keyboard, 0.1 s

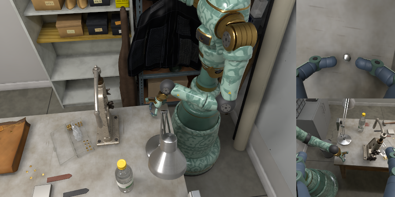R -38 270 848, 17 50 -85, -97 -5 -22, 83, tips 0 -50 96, 0 49 97. L 16 821 614, -41 90 -13, -22 4 97, 18, tips 0 15 84, 0 -14 84. Camera 832, 0 76 65, 100 -1 0

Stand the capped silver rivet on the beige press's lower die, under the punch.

L> k1 q1 j4
